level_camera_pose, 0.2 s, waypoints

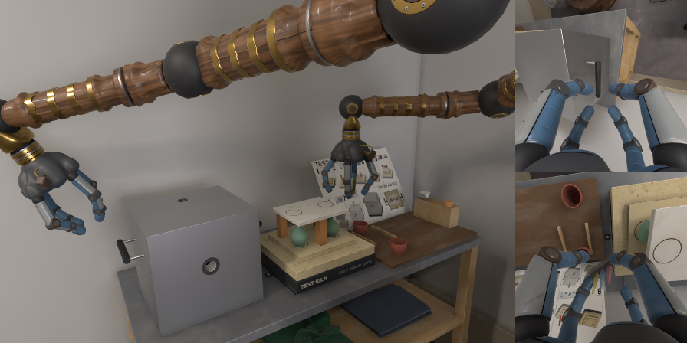R 303 391 1164, 0 100 0, -92 0 40, 98, tips 0 -45 179, 35 0 184, 0 73 179, -31 0 181. L -424 301 781, 40 89 22, -20 32 -93, 47, tips 0 34 179, 34 0 178, 0 -34 178, -34 0 178. Base. Camera 600, -1 26 97, 100 5 0
R576598541500600500408500540098t500500500i500500500m500500500r500500500 L394575445540589522480532407047t500500500i500500500m500500500r500500500 B500500500

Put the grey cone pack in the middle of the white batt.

R556591528500600501420499561098i492500497r508500497 L394575445540589522480532407048i501500501m500499501r499500501
